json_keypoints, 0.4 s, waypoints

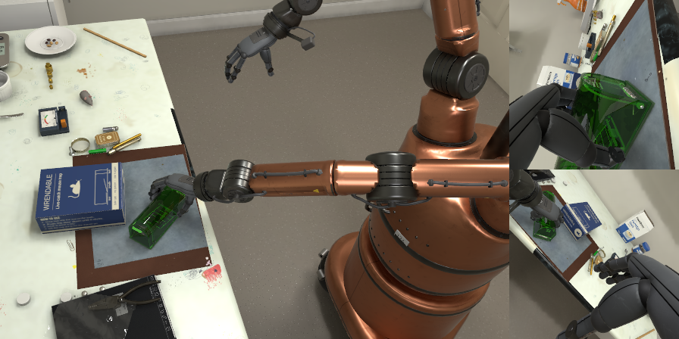R 499 -299 238, 0 0 -100, 100 0 0, 81, tips 13 -10 103, 18 89 104, 3 89 105, -11 90 102. L 732 -137 30, 45 1 -89, -57 78 -28, 56, tips 13 -4 104, 18 -74 105, 4 -72 105, -10 -72 102. Camera 842 565 961, -27 -61 -75, -95 31 9
{"right": {"points": [499.1, -298.9, 358.0, 448.8, -298.9, 238.0, 549.4, -298.9, 238.0], "thumb": [12.5, -10.3, 103.3], "index": [17.8, 89.2, 104.2], "middle": [3.3, 89.4, 105.3], "ring": [-10.6, 89.8, 102.2]}, "left": {"points": [678.0, -138.0, 137.0, 710.6, -107.3, 19.4, 753.7, -166.2, 40.5], "thumb": [12.8, -4.3, 104.3], "index": [17.5, -74.1, 105.4], "middle": [3.5, -71.7, 105.3], "ring": [-10.4, -71.8, 102.1]}}

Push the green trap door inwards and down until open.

{"right": {"points": [499.9, -299.1, 358.0, 450.3, -299.2, 238.0, 549.5, -299.2, 238.0], "index": [20.5, 98.9, 99.7], "middle": [2.7, 63.9, 104.7], "ring": [-13.2, 65.5, 104.5]}, "left": {"points": [678.0, -137.9, 136.8, 716.0, -114.7, 21.8, 748.2, -158.7, 37.6], "thumb": [14.8, -35.6, 99.8], "index": [17.5, -57.0, 104.4], "middle": [3.5, -64.2, 104.4], "ring": [-10.4, -68.7, 102.1]}}
